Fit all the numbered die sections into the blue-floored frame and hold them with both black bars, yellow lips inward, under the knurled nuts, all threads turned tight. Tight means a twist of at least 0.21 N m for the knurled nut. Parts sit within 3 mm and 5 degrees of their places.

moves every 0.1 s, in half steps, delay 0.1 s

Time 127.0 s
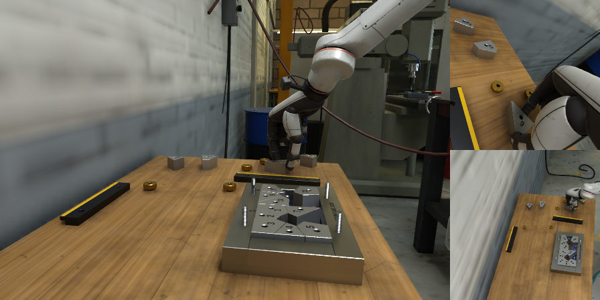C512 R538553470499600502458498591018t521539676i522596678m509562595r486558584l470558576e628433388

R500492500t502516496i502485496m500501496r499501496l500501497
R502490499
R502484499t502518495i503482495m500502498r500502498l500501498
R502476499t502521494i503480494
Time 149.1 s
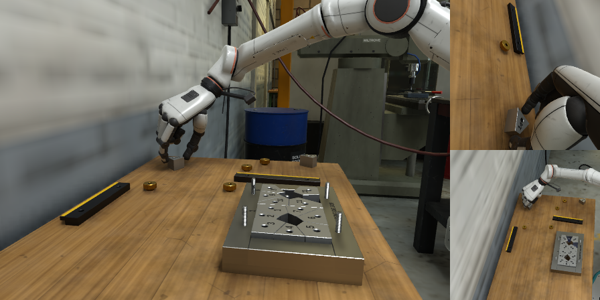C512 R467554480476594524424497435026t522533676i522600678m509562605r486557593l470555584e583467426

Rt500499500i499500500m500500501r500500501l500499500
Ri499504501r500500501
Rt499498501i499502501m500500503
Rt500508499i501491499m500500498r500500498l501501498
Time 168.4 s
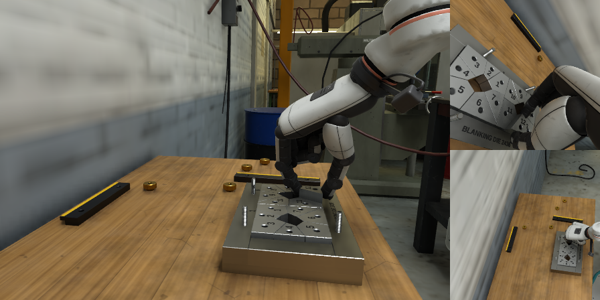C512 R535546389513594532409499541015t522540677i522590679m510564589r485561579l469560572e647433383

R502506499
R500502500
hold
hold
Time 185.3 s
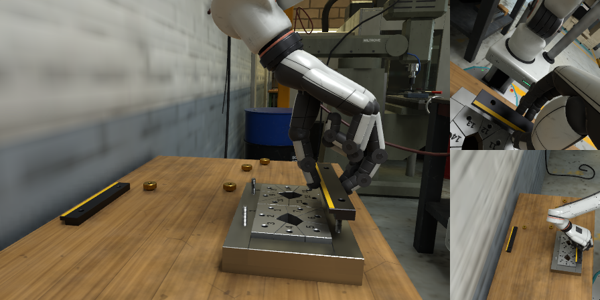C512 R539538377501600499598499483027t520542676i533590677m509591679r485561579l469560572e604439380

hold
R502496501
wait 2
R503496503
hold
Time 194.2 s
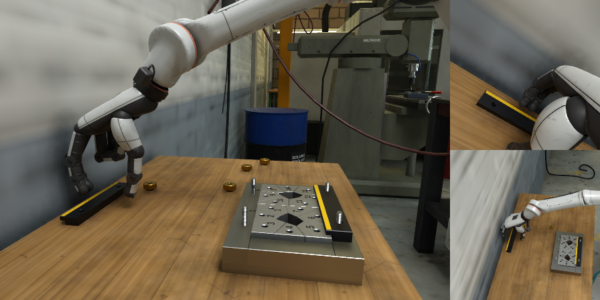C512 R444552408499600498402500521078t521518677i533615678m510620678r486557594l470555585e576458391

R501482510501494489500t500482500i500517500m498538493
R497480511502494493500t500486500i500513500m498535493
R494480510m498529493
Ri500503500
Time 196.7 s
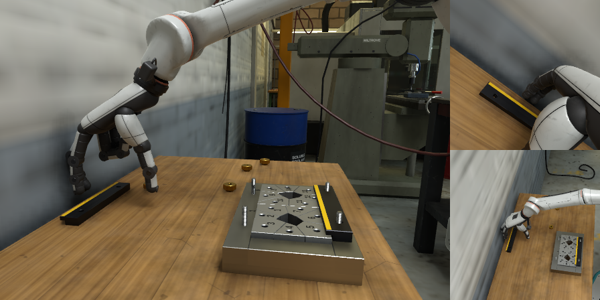C512 R447551409506600500401506516121t521495677i534637678m509638678r486557594l470555585e576458391

R499494502499502504500m499507498
R504498501500504508500
R508498500500504506500m499506498
R508502498499502504500
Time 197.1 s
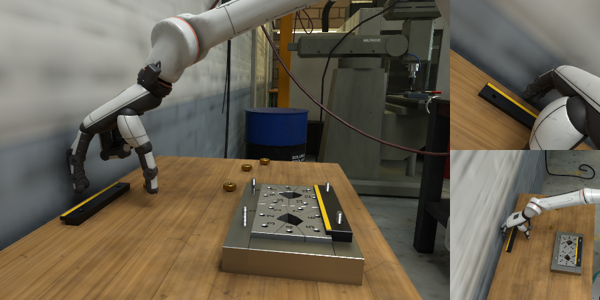C512 R447551409502600500402502518123t521495677i534637678m508643677r486557594l470555585e578456391

R508504498499502502500m500496501
Rm501494502
Rm501494502
hold
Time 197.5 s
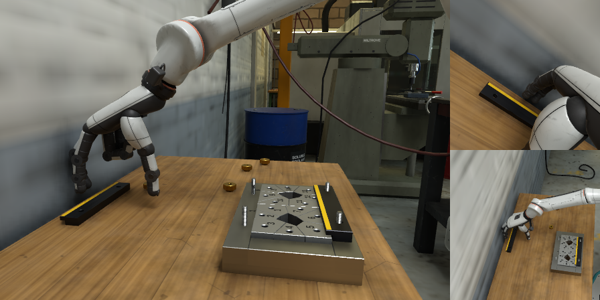C512 R448552409500600500402501519122t521495677i534637678m508640678r486557594l470555585e579455391

hold
R502502501
R502508501
R502510499
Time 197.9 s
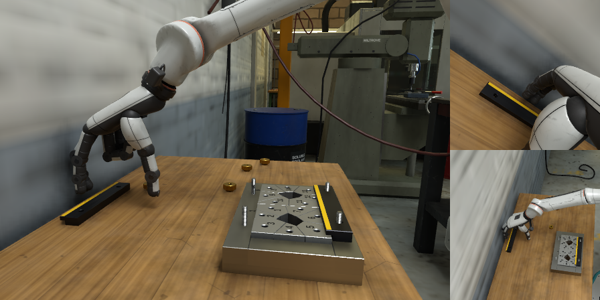C512 R448552409501600500402501519121t521495677i534637678m509638678r486557594l470555585e579455391

R502510499
R504508499
R504510501502498499500
R502508501
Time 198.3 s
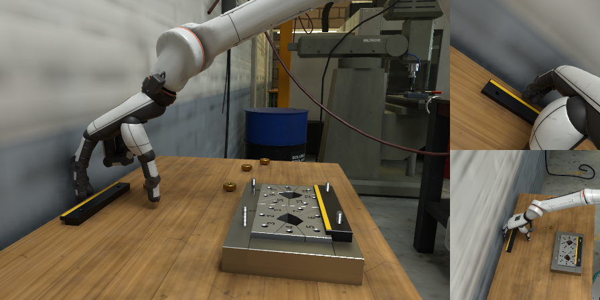C512 R448555409501600500402501518121t521495677i534637678m509638678r486557594l470555585e579456391

R502506499
hold
hold
R502498501
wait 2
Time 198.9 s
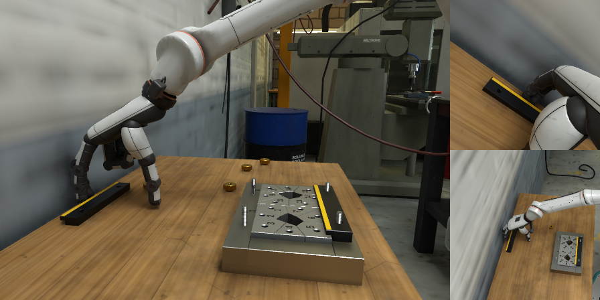C512 R448557409501600500402501518121t521495677i534637678m509638678r486557594l470555585e578456391

R506498500
R510498499
R514498498
R518498497
R522498496
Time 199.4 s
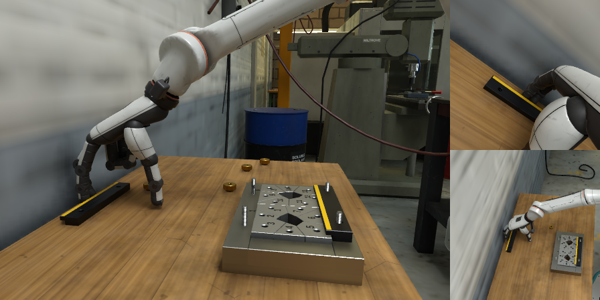C512 R450557408501600500402501518122t521495677i534638678m509638678r486557594l470555585e579455391

R524498496i500498500m500498500
R522498496
R518498497i500498500
R514498498m500498500
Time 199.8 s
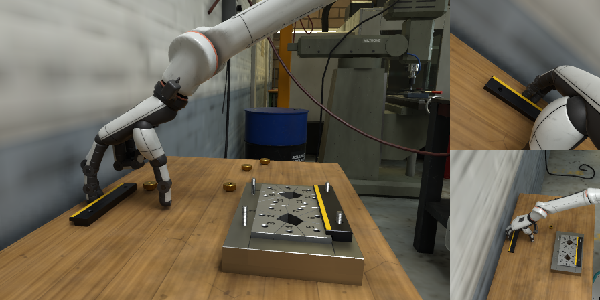C512 R454557408501600500402501518121t521495677i534638678m509638678r486557594l470555585e583452390

R510498499m500498499
hold
R504498501
Rm500498500
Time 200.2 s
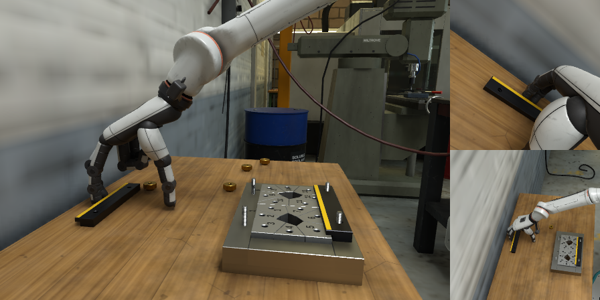C512 R456557407501600500402501518121t521495677i534637678m509638677r486557594l470555585e584451390

Ri500498500
hold
R500498500t500503500i500499500
R496498501t500508500m500499501
R494498502t500511500
R492496502t500511499
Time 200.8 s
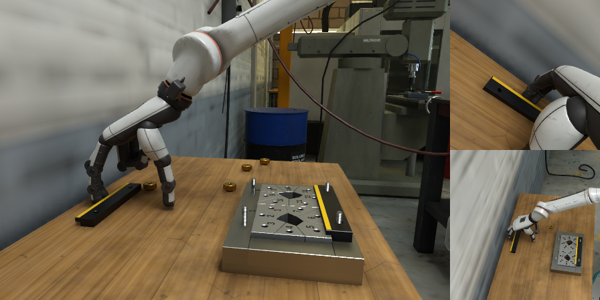C512 R455557407501600500402501518116t521499677i534636678m509636678r486557594l470555585e583451390

R494496502t500510500
R494498502t500511500
R494498502t500511500
R494498502t500509500
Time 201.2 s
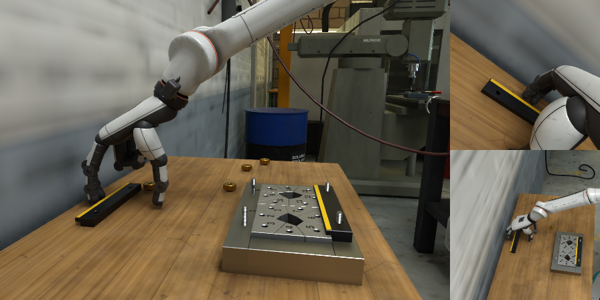C512 R453557408501600500402501518102t521513677i534636678m509636678r486557594l470555585e582452390

R496498501499500502500t500509500
R496498501t500508500
R497498503t500507500
R494498502t500506500
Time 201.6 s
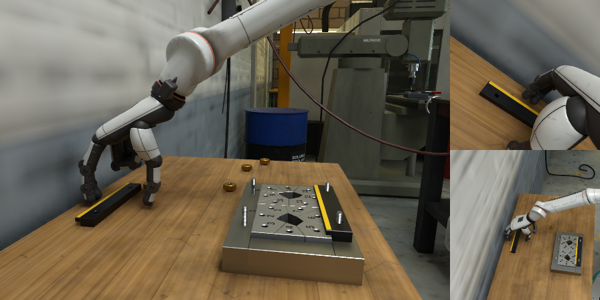C512 R452556408500600500402500518090t521525677i534636678m509636678r486557594l470555585e581453391

R494498502t500506500
R494496502t500506500
R496498501t500501499i500494501m500496500r500500498l500501499
R496498501t500496500i500496500m500498500r500500499l500501500
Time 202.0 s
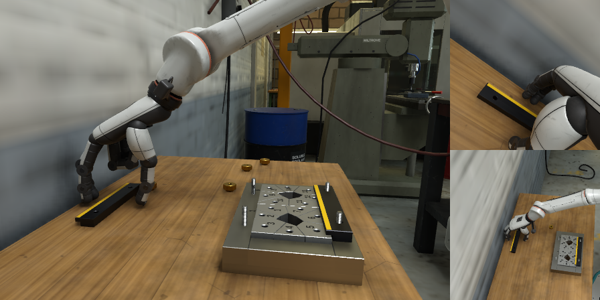C512 R450556408500600500402500518083t521532677i534636678m509636678r486557594l470555585e580454391

R494498502t500498500i500492500m500493500
R494498502t500498501i500490500m500489500r500500501l501500501
R496498501t500504500i500488500m500488500
R496498501t500499500i500489500m500488500
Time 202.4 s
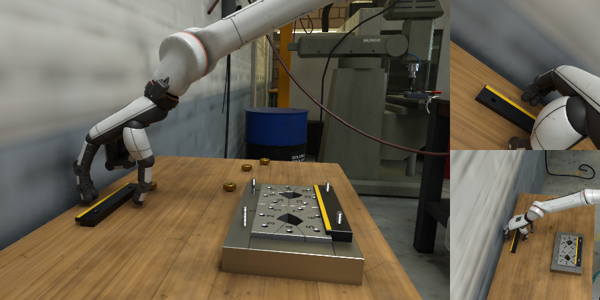C512 R449557408500600500402500518076t521530677i533627678m509628678r486557593l470556585e579455391

R494496502t500501500i500489500m500488500
R494498502i500488500m500488500
R494498502500498500500i500488500m500487500
R497498503t500502500i500488500m500487500
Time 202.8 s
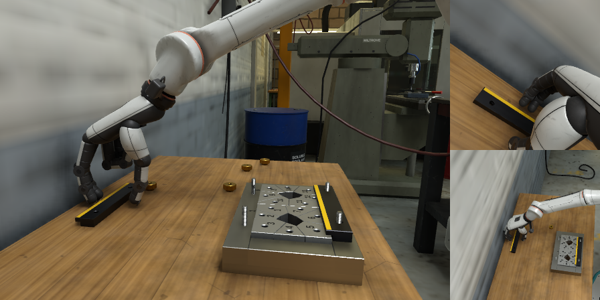C512 R447556409500600500402500518060t521531677i533611678m509612678r486557594l470556585e578456391

R497498503t500502500i500494500m500494500
R494498502t500503500i500495500m500495500
R494500502t501510498i500495499m500495498r500500498l500500498
R494502502t500501500i500498500m500498500r500501500l500499500
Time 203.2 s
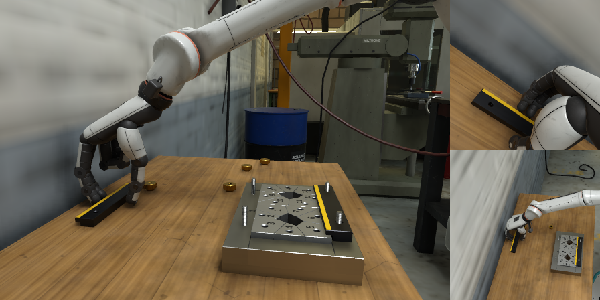C512 R446557409501600500401501517047t521533677i533601678m509601678r486557594l470556585e576458391

R496502501r500501500
R498502501r500500501l500500501
hold
hold
